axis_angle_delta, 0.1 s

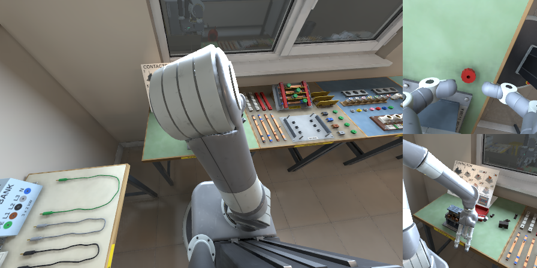R 409 0 39, 0 0 -100, -96 -27 0, 36, tips 0 -31 158, 30 122 159, 0 28 160, -30 124 158. Base. Head -3 56. Camera 11 152 702, 56 -3 -83, -6 -100 0

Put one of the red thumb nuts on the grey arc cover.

position: 0.0 0.0 -0.9; gripper: 3.6; thumb: 0.0 0.0 -0.1; index: 0.0 0.2 -0.2; middle: 0.0 0.0 0.0; ring: 0.0 0.2 -0.2
base: 0.0 0.0 0.0
